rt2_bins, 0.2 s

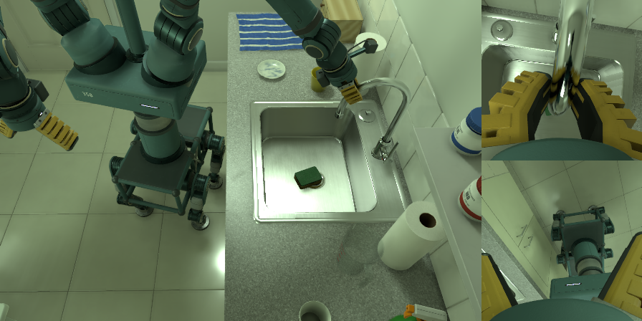R 546 82 1212, 0 0 -100, 0 -100 0, 87. L 141 680 1097, -13 56 -82, 97 24 0, 21. Camera 876 562 1769, -55 -14 -82, -24 97 0

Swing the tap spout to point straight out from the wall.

0 128 128 128 128 128 128 1 128 129 128 128 128 127 118
